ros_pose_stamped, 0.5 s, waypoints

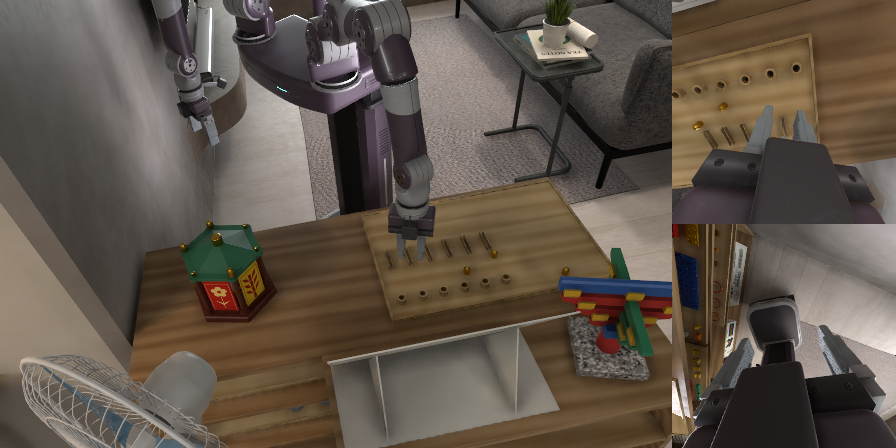R 329 -117 170, 0 0 -100, 0 -100 0, 94. L 204 594 119, 5 3 -100, 61 -79 1, 32. Base. Camera 769 1152 996, -40 -60 -70, -77 63 -10
right_pose: {position: {x: 0.3289, y: -0.1170, z: 0.1701}, orientation: {x: 1.000, y: 0.000, z: 0.001, w: 0.002}}
right_gripper: {position: 0.0940}
left_pose: {position: {x: 0.2042, y: 0.5942, z: 0.1195}, orientation: {x: -0.946, y: -0.322, z: -0.031, w: 0.006}}
left_gripper: {position: 0.0319}
base: {forward: 0.0000, left: 0.0000, turn_left: 0.000}

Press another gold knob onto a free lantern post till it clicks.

right_pose: {position: {x: 0.3287, y: -0.1170, z: 0.1700}, orientation: {x: 1.000, y: 0.000, z: 0.001, w: 0.003}}
left_pose: {position: {x: 0.0844, y: 0.6653, z: 0.0603}, orientation: {x: -0.968, y: -0.248, z: -0.036, w: 0.007}}
base: {forward: 0.0000, left: -0.0001, turn_left: 0.000}
